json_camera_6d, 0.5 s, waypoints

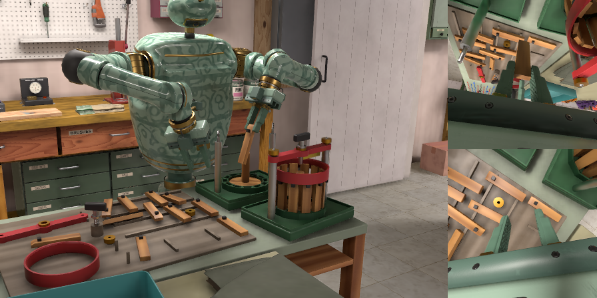R -68 40 1325, 27 81 53, 95 -14 -27, 39. L 85 -64 1442, -37 92 -10, 63 17 -75, 24. Base. Camera 570, 1 -96 -26
{"right": {"position": [-0.068, 0.040, 1.325], "rotation": [0.147, -0.575, 0.805, 0.951, -0.141, -0.275], "gripper": 0.039}, "left": {"position": [0.085, -0.064, 1.442], "rotation": [0.678, 0.345, 0.649, 0.634, 0.172, -0.754], "gripper": 0.024}, "base": [0.000, 0.000, 0.000]}

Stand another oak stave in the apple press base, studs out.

{"right": {"position": [-0.002, 0.126, 1.323], "rotation": [-0.374, -0.282, 0.883, 0.925, -0.174, 0.336], "gripper": 0.039}, "left": {"position": [0.043, -0.037, 1.519], "rotation": [0.809, 0.047, 0.586, 0.564, 0.219, -0.796], "gripper": 0.000}, "base": [0.000, 0.000, 0.000]}
